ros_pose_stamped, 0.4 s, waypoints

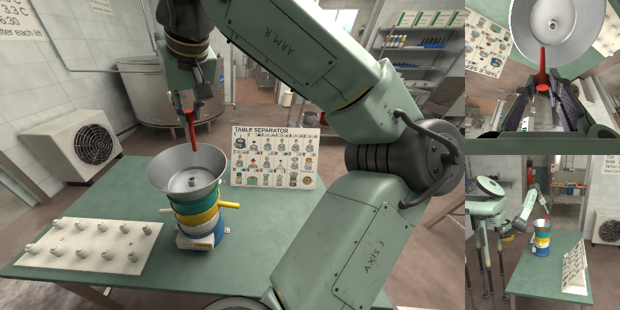R 594 131 451, 41 25 -88, -53 85 0, 24. Base. Camera 243 5 587, 81 5 -58, 6 -100 0
pose: {position: {x: 0.5940, y: 0.1309, z: 0.4508}, orientation: {x: -0.266, y: 0.931, z: 0.067, w: 0.240}}
gripper: {position: 0.0243}
base: {forward: 0.0000, left: 0.0000, turn_left: 0.000}

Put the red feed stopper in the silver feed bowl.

pose: {position: {x: 0.5597, y: 0.1435, z: 0.4244}, orientation: {x: -0.250, y: 0.936, z: 0.065, w: 0.239}}
gripper: {position: 0.0098}
base: {forward: 0.0000, left: -0.0001, turn_left: 0.000}
